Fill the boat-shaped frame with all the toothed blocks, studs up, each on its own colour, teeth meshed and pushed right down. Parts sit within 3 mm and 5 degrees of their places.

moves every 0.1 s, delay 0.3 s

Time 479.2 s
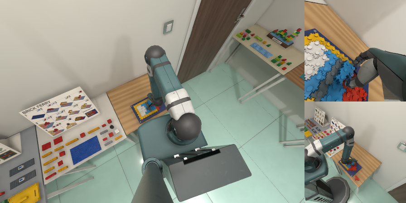C564 R497731366504600504458498591058t515509624i521582625m504583625e503592358

R497499471489500499500
R498503481493500499500
R499505493
R500507499
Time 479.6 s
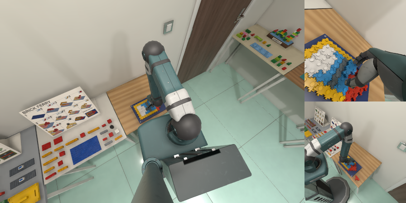C564 R496728355505599490459511591057t515510624i521583625m504583625e500587356

R500508500
R500508500
R500509500
R500509500
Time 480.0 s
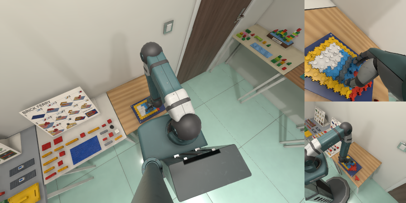C564 R496730353506599488459514590057t515511624i521583625m504583625e499589356

R500509500
R500510500
R500509500
R500507499i499500500
